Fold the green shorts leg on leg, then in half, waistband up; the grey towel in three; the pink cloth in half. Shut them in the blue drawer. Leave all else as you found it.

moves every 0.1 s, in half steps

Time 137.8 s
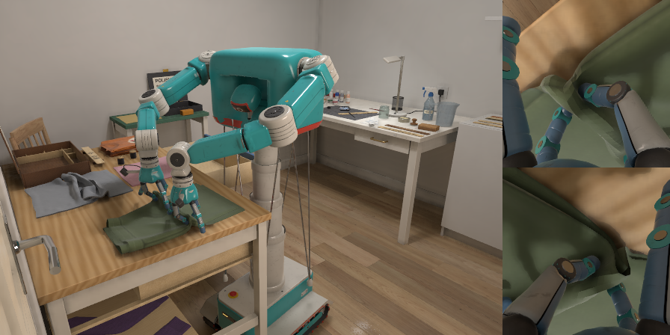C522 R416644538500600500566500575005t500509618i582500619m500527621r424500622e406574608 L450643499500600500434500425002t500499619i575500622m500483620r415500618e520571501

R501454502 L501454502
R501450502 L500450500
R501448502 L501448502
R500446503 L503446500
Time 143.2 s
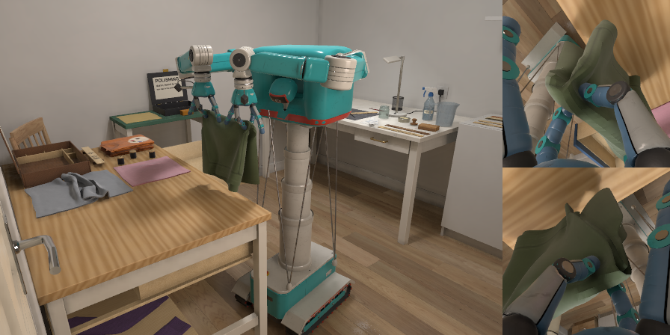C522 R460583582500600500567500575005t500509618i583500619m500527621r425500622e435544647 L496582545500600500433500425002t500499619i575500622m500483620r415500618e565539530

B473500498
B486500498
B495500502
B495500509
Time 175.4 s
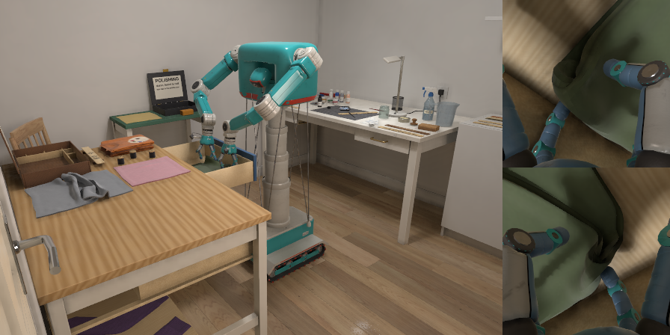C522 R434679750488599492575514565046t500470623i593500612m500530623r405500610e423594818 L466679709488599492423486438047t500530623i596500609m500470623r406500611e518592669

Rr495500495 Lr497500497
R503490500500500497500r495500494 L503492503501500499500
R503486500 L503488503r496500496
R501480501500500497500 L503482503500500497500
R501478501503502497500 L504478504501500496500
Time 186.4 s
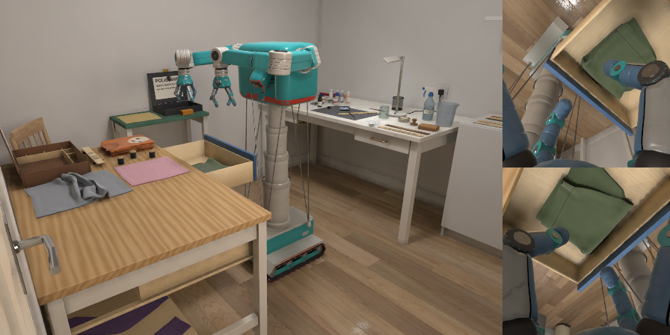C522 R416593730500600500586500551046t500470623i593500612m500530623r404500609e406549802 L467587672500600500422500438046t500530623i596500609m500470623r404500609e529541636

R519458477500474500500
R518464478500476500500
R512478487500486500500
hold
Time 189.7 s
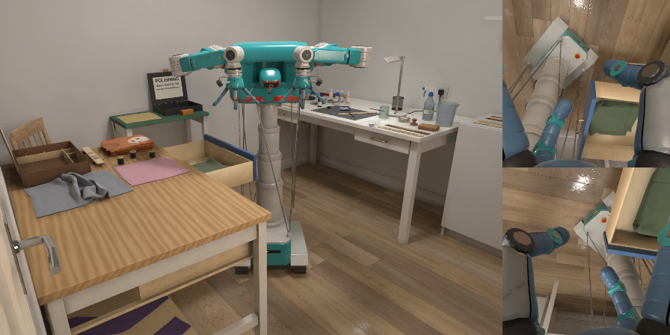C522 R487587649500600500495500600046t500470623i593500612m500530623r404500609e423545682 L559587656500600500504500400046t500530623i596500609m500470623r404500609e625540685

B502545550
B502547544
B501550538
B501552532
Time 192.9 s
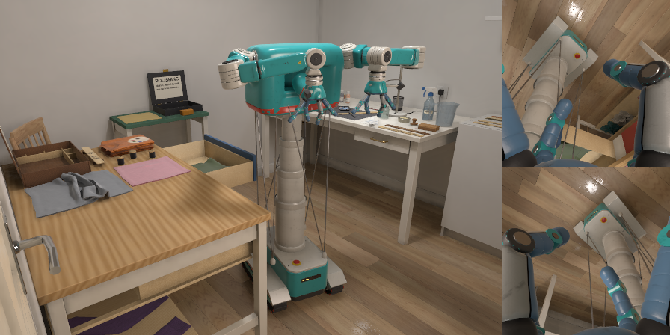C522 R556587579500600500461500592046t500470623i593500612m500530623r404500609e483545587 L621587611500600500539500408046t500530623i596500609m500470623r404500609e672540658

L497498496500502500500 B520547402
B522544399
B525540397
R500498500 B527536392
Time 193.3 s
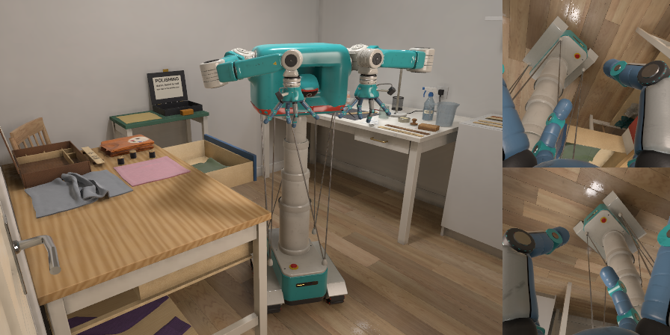C522 R533587571500600500483500599046t500470623i593500612m500530623r404500609e465545595 L604587587500600499516499401046t500530623i596500609m500470623r404500609e666540624

B527533388
R496496501 B528529388
B529524392
L500496500 B529520393
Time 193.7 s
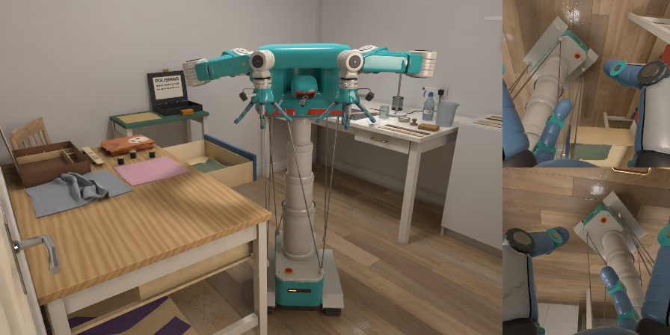C522 R511587569500600500505500600046t500470623i593500612m500530623r404500609e448545608 L584587568500600500495500400046t500530623i596500609m500470623r404500609e649540588

L498498500 B529517392
B529513395
B528510401
B527507406
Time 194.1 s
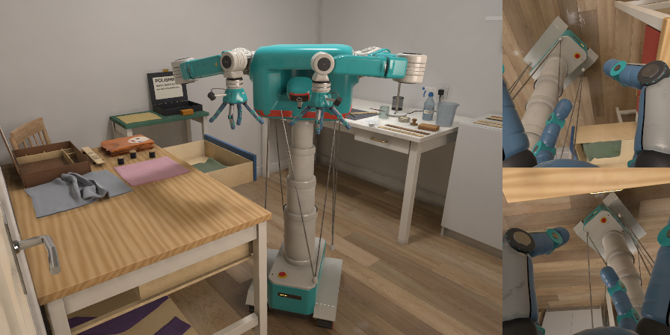C522 R485587570500600500530500596046t500470623i593500612m500530623r404500609e435545622 L555587552500600500470500405046t500530623i596500609m500470623r404500609e627540558

B526504410
B524501419
B521498433
B519496448
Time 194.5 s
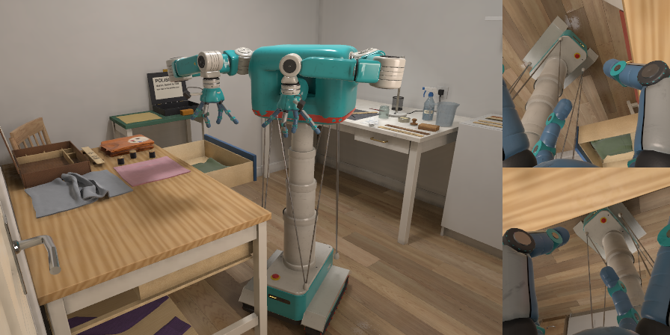C522 R465587578500600500549500587046t500470623i593500612m500530623r404500609e427545640 L530587546500600500451500413046t500530623i596500609m500470623r404500609e601540536

R503496501 B516494464
R502498499 B512492478
L503496501500498500500 B508491489
R505494502 L506494503 B504490499
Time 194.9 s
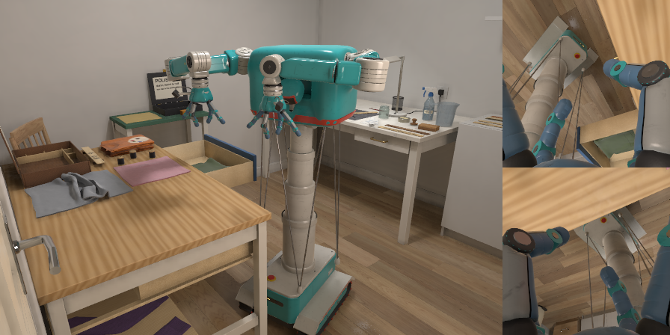C522 R456588581500600500557500582046t500470623i593500612m500530623r404500609e424545646 L518587543500600500443500418046t500530623i596500609m500470623r404500609e588540528

hold
hold
hold
hold
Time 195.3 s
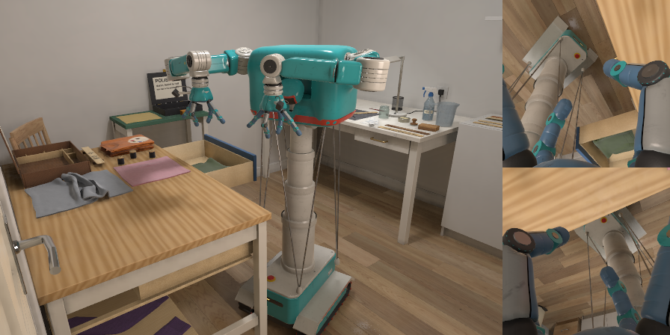C522 R456587581500600500556500583046t500470623i593500612m500530623r404500609e424545645 L518587543500600500444500417046t500530623i596500609m500470623r404500609e588540527

hold
hold
hold
hold
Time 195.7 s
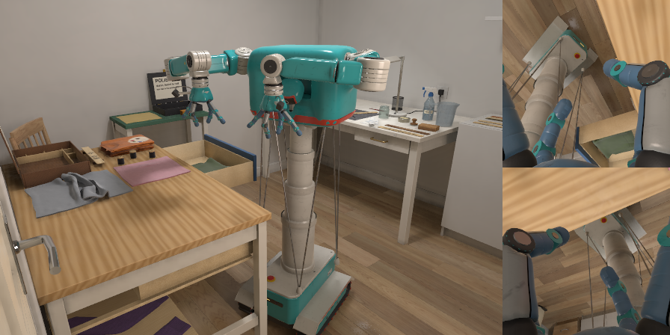C522 R456587580500600500556500583046t500470623i593500612m500530623r404500609e424545644 L518587543500600500444500417046t500530623i596500609m500470623r404500609e589540527

B500500500
B500500494
B499500483
B499500467
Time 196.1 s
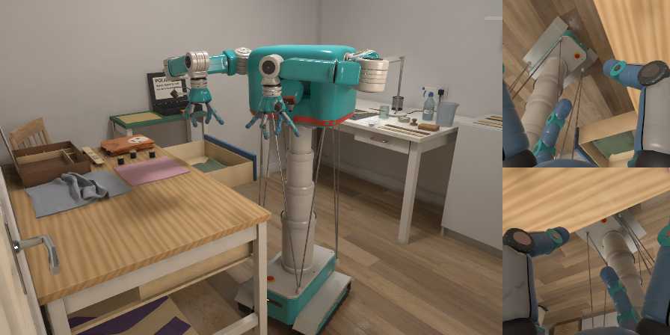C522 R455588580500600500557500582046t500470623i593500612m500530623r404500609e424545646 L516587542500600500443500418046t500530623i596500609m500470623r404500609e587540526

B500499455
R499498503 L498498504 B501497446
B502496437
R498498501 B503494431
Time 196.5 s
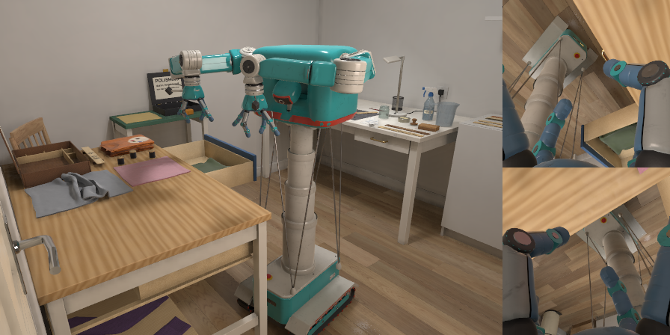C522 R446587596500600500570500572046t500470623i593500612m500530623r404500609e425545665 L500587548500600500431500428046t500530623i596500609m500470623r404500609e567540520

R500496503 B503491431
L500496500 B503488433
B503485433
B503483435
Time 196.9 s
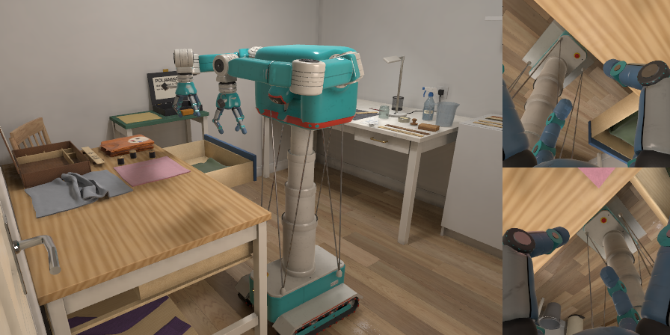C522 R437587615500600500582500557046t500470623i593500612m500530623r404500609e432545690 L481587558500600500418500443046t500530623i596500609m500470623r404500609e537540517

B503480441
R502496501 B502477448
B502475456
B503473462
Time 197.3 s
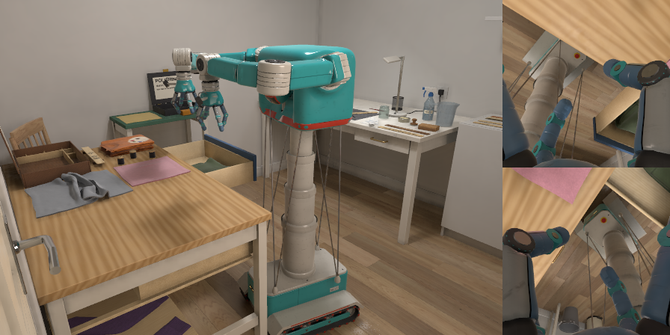C522 R432587635500600500592500540046t500470623i593500612m500530623r404500609e440545707 L464587570500600500408500460046t500530623i596500609m500470623r404500609e516540519

R502496501 B503471472
B503470487
R504496497 B508470491
B520469492
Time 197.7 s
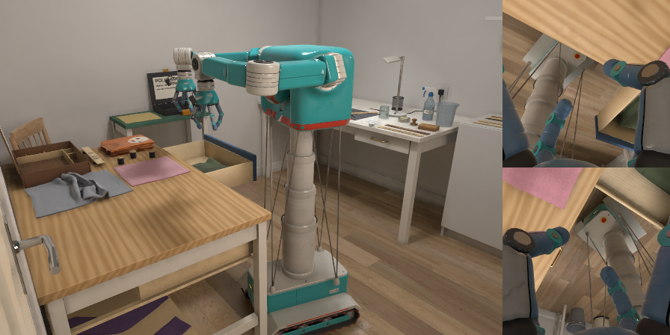C522 R432587642500600500594500533046t500470623i593500612m500530623r404500609e444545714 L460587575500600500406500466046t500530623i596500609m500470623r404500609e507540521

B535469510
L492502494 B547471519
R493500491 B556472520
B561473521
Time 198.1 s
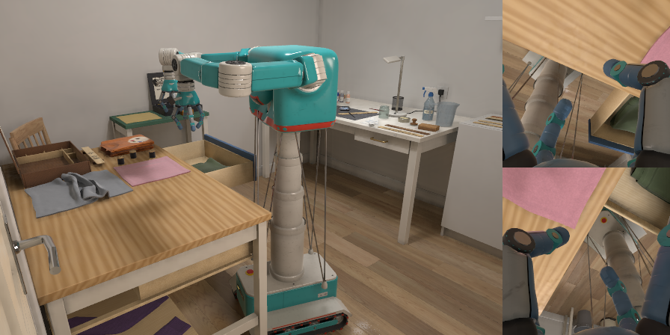C522 R415588640500600500595500531046t500470623i593500612m500530623r404500609e429545711 L441587572500600500405500469046t500530623i596500609m500470623r404500609e487540517

B560474522
B555474523
B546475523
B533475523
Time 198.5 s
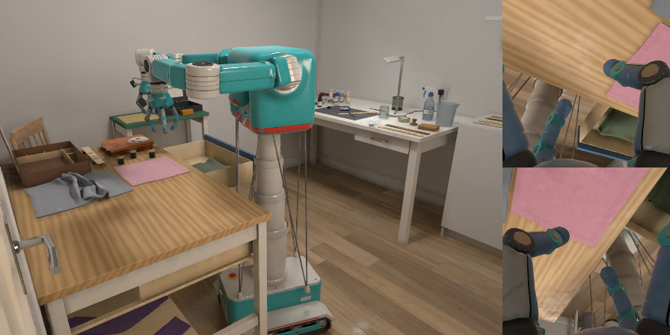C522 R396587635500600500595500531046t500470623i593500612m500530623r404500609e409545705 L422587567500600500405500469046t500530623i596500609m500470623r404500609e467540511

B518475523
hold
hold
hold
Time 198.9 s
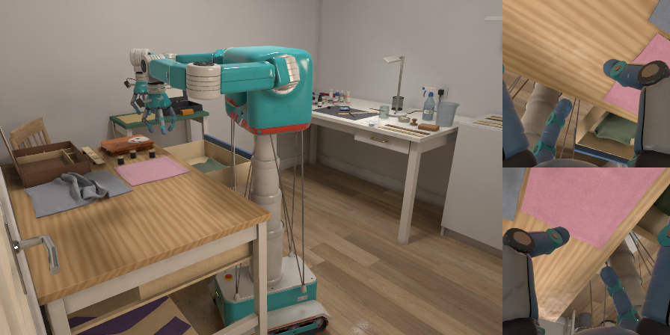C522 R392587629500600500594500535046t500470623i593500612m500530623r404500609e403545700 L421587562500600500406500465046t500530623i596500609m500470623r404500609e468540509

hold
hold
hold
hold
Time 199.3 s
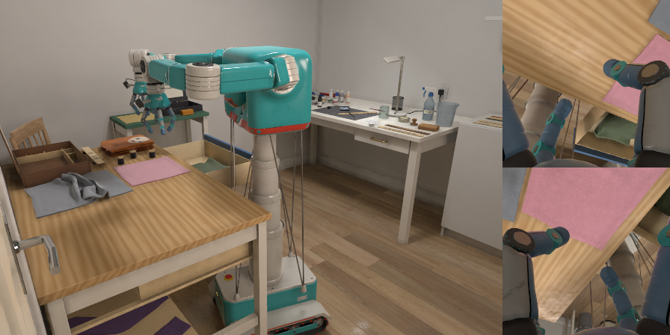C522 R392587629500600500594500535046t500470623i593500612m500530623r404500609e403545700 L421587562500600500406500465046t500530623i596500609m500470623r404500609e469540509

R501498503
hold
B500500500 E499500
E487496
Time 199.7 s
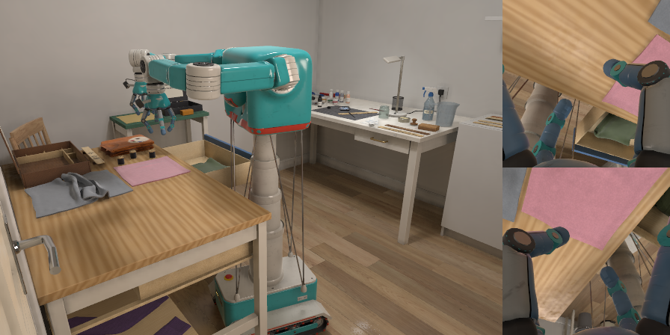C522 R392587629500600500594500535046t500470623i593500612m500530623r404500609e404545700 L420587562500600500406500465046t500530623i596500609m500470623r404500609e469540509

E471490
R501496498 E462487
L498500495 E470490
R501496498
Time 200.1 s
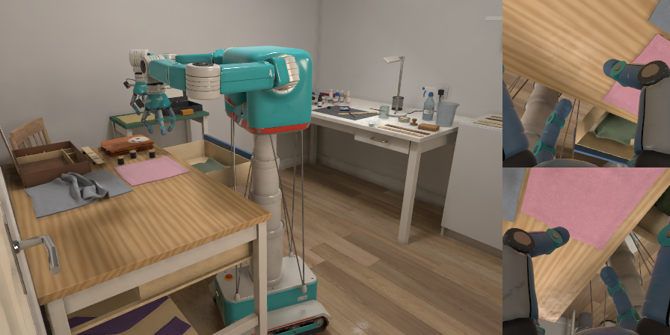C522 R392587629500600500594500535046t500470623i593500612m500530623r404500609e403545700 L420587562500600500406500465046t500530623i596500609m500470623r404500609e469540509

hold
R505496504 L503496505
hold
hold
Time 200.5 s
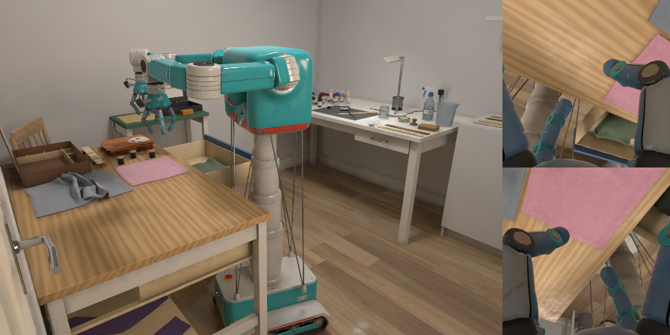C522 R392587629500600500594500535046t500470623i593500612m500530623r404500609e403545700 L420587562500600500406500465046t500530623i596500609m500470623r404500609e469540509

hold
R498496501500512500500t500504500m500496500r499500499 L502496499500498500500t500496500m500505500r499500499
R489498503500524500500t500503499i503500497m500494498r500500499 L499496498500496500500t500496499m500506498r500500499
R484498504500530500500t500512496i501500499m500483494r502500501 L496498499500496500500t500488496i497500503m500518493r502500501
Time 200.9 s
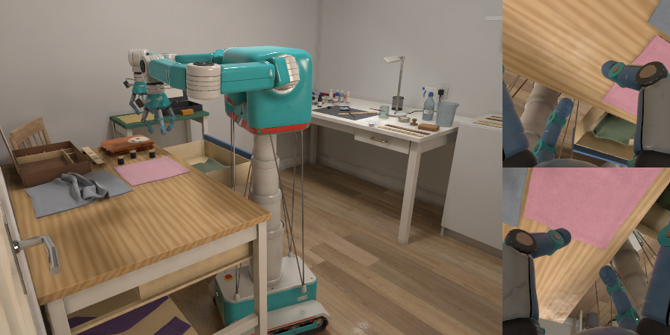C522 R390587629500600500596500527041t500473623i593500612m500527623r405500610e403545700 L420587562500600500407500463040t500527623i596500609m500473623r405500610e469540509

R486498504500530500500t500502499i504500497m500497499r499500499 L496498499499496502500t500498500i500500499m500504499r499500499
R486496504500532500500t500509497i502500498m500488496r499500499 L496496499499496502500t500492497i498500502m500512496r499500499
R485498502499532502500t500495502i504500496m500506503r496500496 L496498499500496500500t500504502i501500499m500493503
R485498502499532502500t500502500i502500498m500496500r497500498 L494498500500496500500i503500497m500493503r497500497
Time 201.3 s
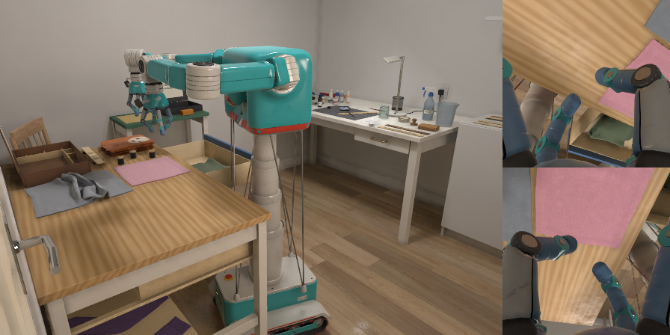C522 R387587630500600500600500504024t500480620i592500612m500517620r408500612e403546700 L419587562500600500408499461023t500520621i594500611m500483620r408500612e468540509

R484498504500534500500t500495503i503500497m500508504r497500497 L494498500500494500500i503500497
R484498504500534500500r497500497 L494498500499494502500
R483498501500534500500m500506502 L494498500499494502500i503500497
R483498501500536500500 L494498500
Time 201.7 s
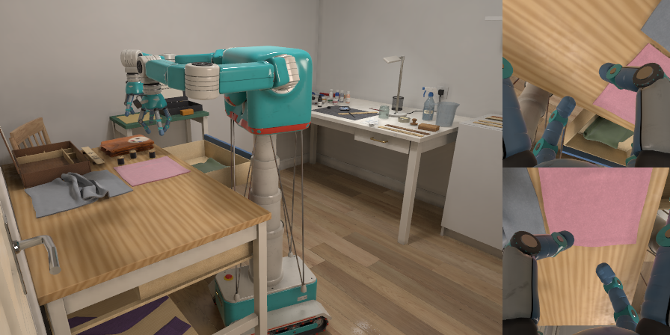C522 R383588630500600500598500478035t500475623i592500613m500524623r405500609e403546699 L417587561499600500410499457037t500525623i594500611m500475623r408500612e468540510

R483498501500536500500r499500499 L494498500500496500500
R483498501500536500500 L491498502500494500500
R483498501500536500500 L491498502500494500500
R483498501499536502500 L491498502500494500500
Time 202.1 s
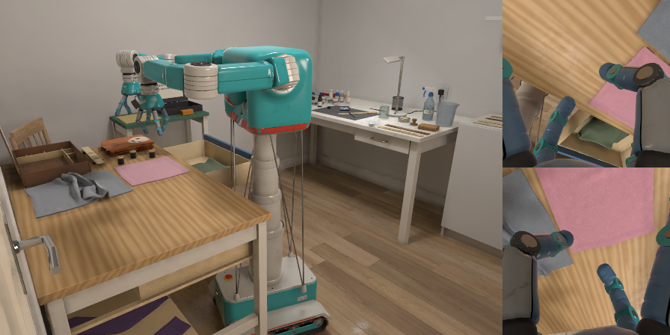C522 R379588630500600500588500453037t500475623i592500613m500525623r404500608e403546698 L415588562499600500411499454037t500525623i594500610m500475623r408500612e467540511

R481498501499538502500 L491498502499494502500
R482498499498538499500 L491498503499494502500
R484498499498538499500 L489500503
R484498499500538500500 L489500501500496500500
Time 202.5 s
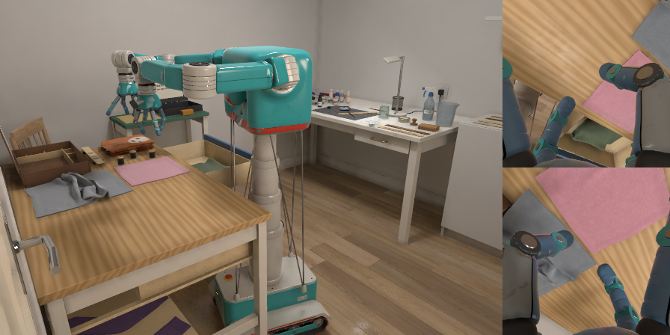C522 R375588630500600500571500430037t500475623i592500613m500525623r404500608e403546696 L412588562498600499413498450037t500525623i594500610m500475623r408500612e466541513

R482498499500538500500 L489498503500494500500
R482498499500538500500 L489498503500494500500
R482498499499538502500 L488498505498494501500
R482498499499538502500e499494489 L488498505499494502500
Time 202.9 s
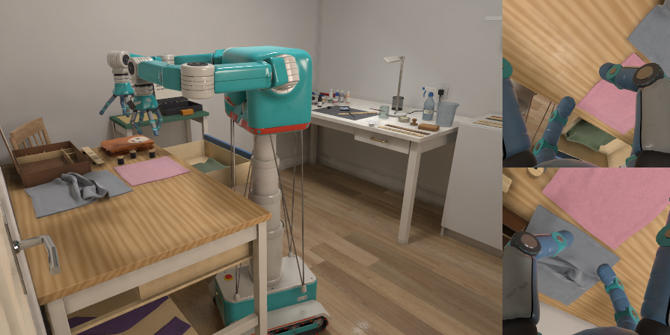C522 R370589630500600500548500412037t500475623i592500613m500525623r404500608e403546694 L409588562499600499416498446037t500525623i594500610m500475623r408500612e464541515

R484496497498536499500e499494489 L488496507499494502500
R484496497498536499500e499494489 L485498508500494500500
R482498497498538501500 L483498509500494500500
R482498497499538502500 L480498511
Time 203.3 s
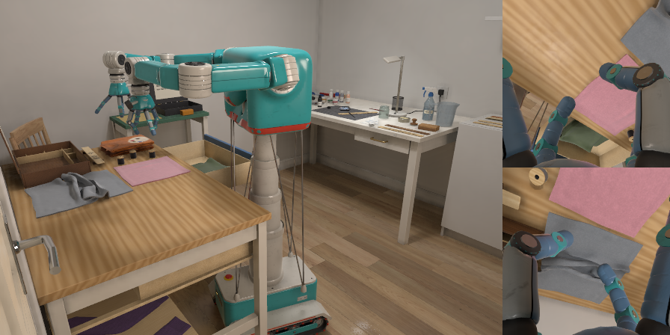C522 R366589629500600499522499402037t500475623i592500613m500525623r404500608e402545692 L406588564498600499418498443037t500525623i594500610m500475623r408500612e462541518

R483498495500536500500 L481500513499496502500
R482498497498536499500 L481500515499494502500
R482498497498536501500 L478498516500494500500
R484498497499536502500 L476498516500494500500
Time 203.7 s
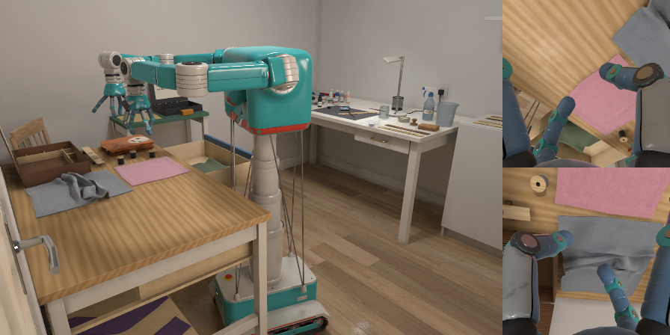C522 R362589628500600499498499400037t500475623i592500613m500525623r404500608e403545688 L402589566498600499420497440037t500525623i594500610m500475623r408500612e459541523

R485498495499536502500 L478498518499494502500
R483498495498536499500 L478498518
R483498495498534499500 L476498518500496500500
R485498495499534502500 L475498520500494500500
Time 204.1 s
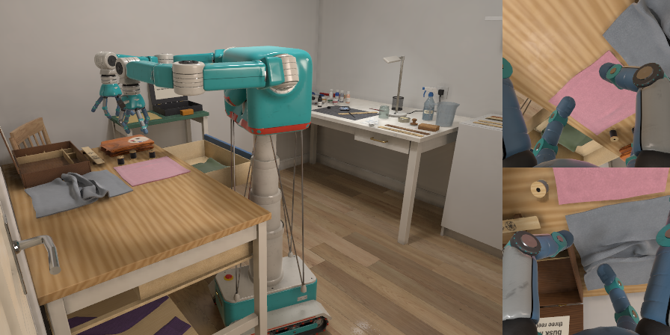C522 R358589627499600498471498404037t500475623i592500613m500525623r404500608e403545684 L396589570498600498422497437037t500525623i594500610m500475623r408500612e455540529

R485498495499534502500 L475498520499494502500
R485498495498532499500 L475498520499496502500
R485498495498530499500 L476498518499496502500
R485498493499530502500 L477498520499496502500
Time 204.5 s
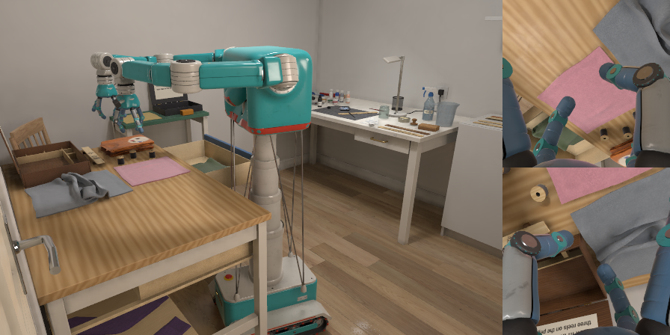C522 R354589626499600498449498414037t500475623i592500613m500525623r404500608e403544680 L391589574498600498425497434037t500525623i594500610m500475623r408500612e452540537

R485496493499530502500 L477498520499496502500
R487496494500530500500 L478500518500494500500
R489498495498528499500 L478498516
R494498498499516502500 L488498511
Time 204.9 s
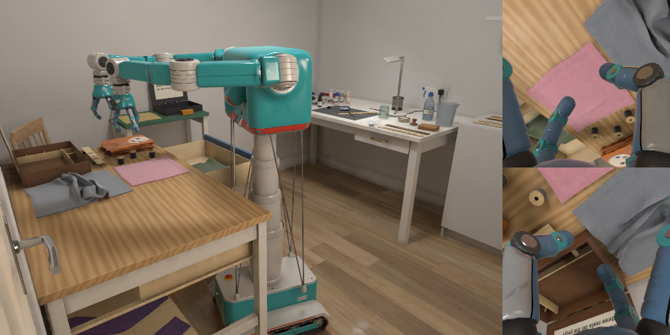C522 R351590624498600498431497428037t500475623i592500613m500525623r404500608e404544675 L385590578498600498427497431037t500525623i594500610m500475623r408500612e450540546

hold
R502496501500500500500 L502498501
hold
hold
